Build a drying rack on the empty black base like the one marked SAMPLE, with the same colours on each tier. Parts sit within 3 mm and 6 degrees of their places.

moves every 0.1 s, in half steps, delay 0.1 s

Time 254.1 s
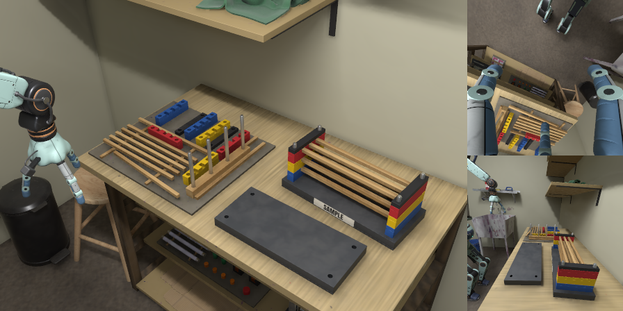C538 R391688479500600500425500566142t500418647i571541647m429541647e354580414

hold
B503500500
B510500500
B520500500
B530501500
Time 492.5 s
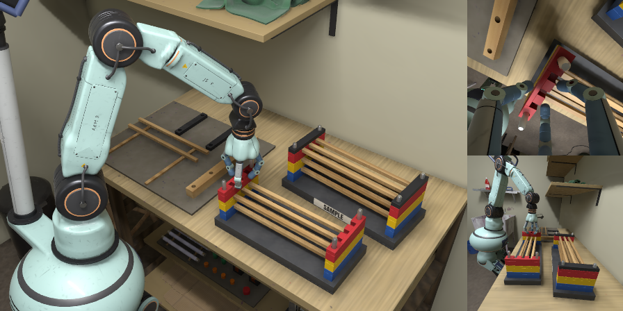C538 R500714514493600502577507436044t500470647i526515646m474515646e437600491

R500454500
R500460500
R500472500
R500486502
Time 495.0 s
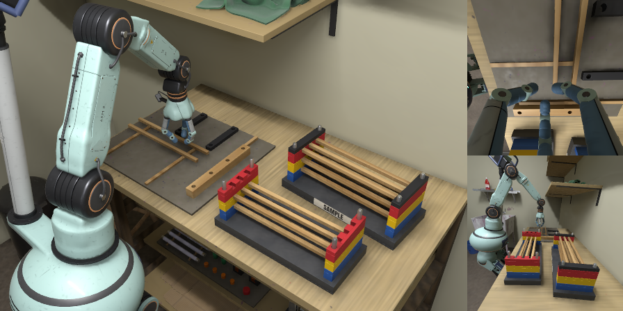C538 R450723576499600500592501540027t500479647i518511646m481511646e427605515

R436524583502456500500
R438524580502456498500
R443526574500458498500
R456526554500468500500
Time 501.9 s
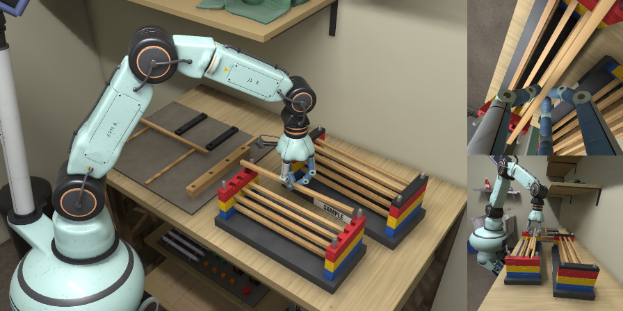C538 R537708495500600490563507577011t500484647i509508645m490508645e459611490

hold
hold
hold
R500508500
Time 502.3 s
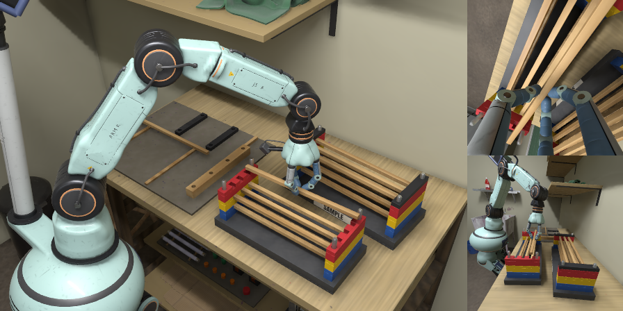C538 R539710495501600490563507577011t500484647i509508645m490508645e459612490

R500518500
R496518497
R491512493
R488508498502498502500
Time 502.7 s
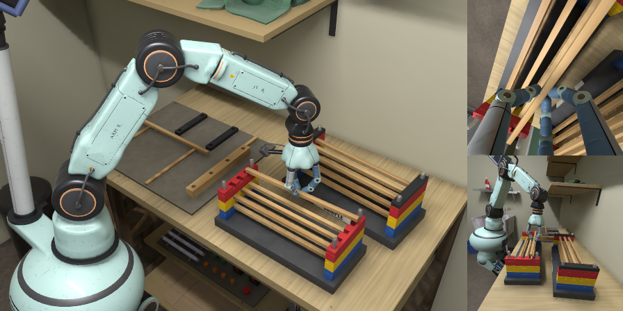C538 R538713494501600490563507577011t500484647i509508645m490508645e460612490

R489506505505500505500
R495506505507500509500
R502506502507500509500
R506504501505500507500
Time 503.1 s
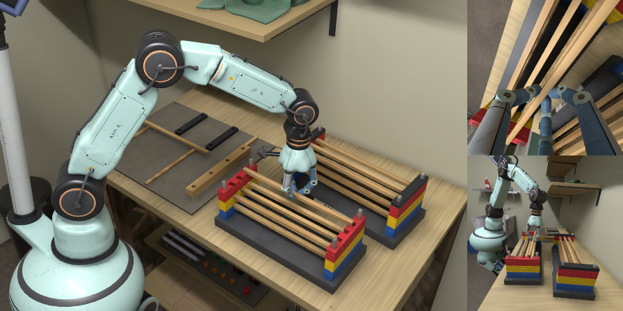C538 R536714495497600494562507578011t500485647i509509645m490508645e462613489

R507504505
R504508503500500500500
R500514500498500496500
hold
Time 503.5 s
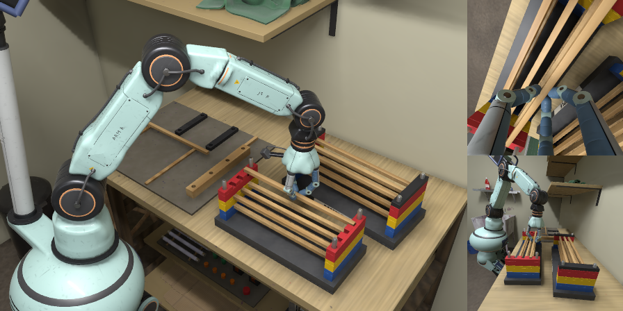C538 R537716495495600495562507578011t500484647i509508644m490508645e463614490

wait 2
Rt500505498i499496499m501497499
Rt500502500i500499500m500499500
Rt500499500i501501500m499501500
Rt500497500i503502500m497502500
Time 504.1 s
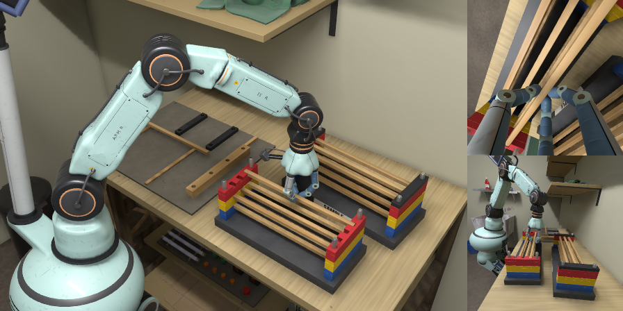C538 R537716495496600494562507578012t500484647i509509645m490509645e463614490

Rt500496499i504502500m497502500
Ri503501500m497501500
Ri502500501
Ri503500501m497500501
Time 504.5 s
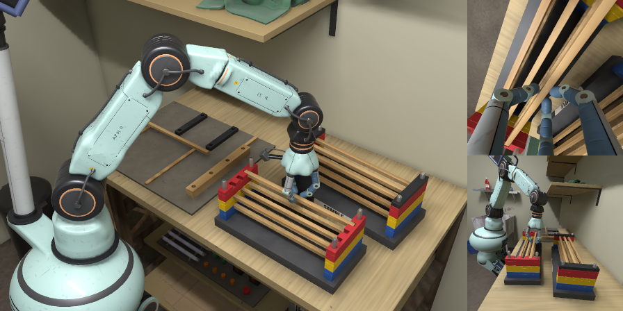C538 R537716495496600494562507578020t500480646i513511645m487510645e463614490

R500496500i504500501m496500501
R500476500i504500501
R500456500m497500501
R500450500
